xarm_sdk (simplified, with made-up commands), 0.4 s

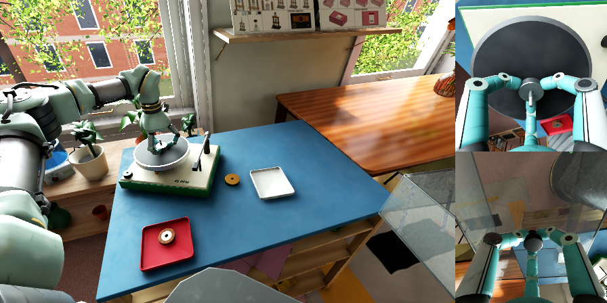R 398 -332 302, 0 0 -100, 0 100 0, 15, tips 0 -13 144, 14 10 144, -13 10 145. L 531 482 99, 0 0 -100, 70 -71 0, 33, tips 0 25 132, 21 -12 133, -21 -12 132. Base. Head 24 38. Camera 105 36 533, 72 32 -62, 41 -91 0
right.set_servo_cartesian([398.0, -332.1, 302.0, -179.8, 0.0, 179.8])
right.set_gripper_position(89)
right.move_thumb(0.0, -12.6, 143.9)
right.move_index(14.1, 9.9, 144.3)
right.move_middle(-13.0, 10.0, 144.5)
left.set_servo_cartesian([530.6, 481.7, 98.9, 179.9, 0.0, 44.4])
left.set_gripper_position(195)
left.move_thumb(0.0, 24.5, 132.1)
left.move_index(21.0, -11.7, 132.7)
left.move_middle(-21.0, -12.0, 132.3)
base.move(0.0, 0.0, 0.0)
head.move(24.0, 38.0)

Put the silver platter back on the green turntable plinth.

right.set_servo_cartesian([398.0, -332.5, 303.7, -179.9, 0.0, 179.8])
right.set_gripper_position(250)
right.move_thumb(3.0, 16.4, 123.8)
right.move_index(-32.5, -14.6, 82.8)
right.move_middle(32.4, -13.5, 91.0)
left.set_servo_cartesian([529.9, 481.4, 99.5, 180.1, 0.0, 44.4])
left.set_gripper_position(271)
left.move_thumb(0.0, 32.2, 132.4)
left.move_index(27.1, -15.6, 133.2)
left.move_middle(-27.2, -15.7, 132.7)
